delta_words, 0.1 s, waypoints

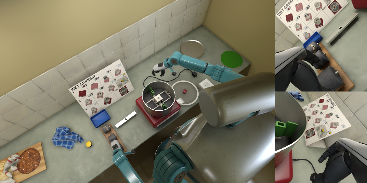R 78 1098 678, 0 100 0, -99 0 16, 20, tips 15 23 124, 15 71 126, 6 43 75. L -211 1223 181, 0 100 -1, 57 -1 -82, 72, tips 15 -4 125, 21 -90 126, 4 -90 125. Base. Camera 1289, -6 89 44, 100 7 0

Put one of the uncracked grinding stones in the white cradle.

R left 1 near 1 ccw 1 close 1t500500500i500500500m501500500 L down 16 cw 1 open 1t500500500i500500500m500500500 B500500500
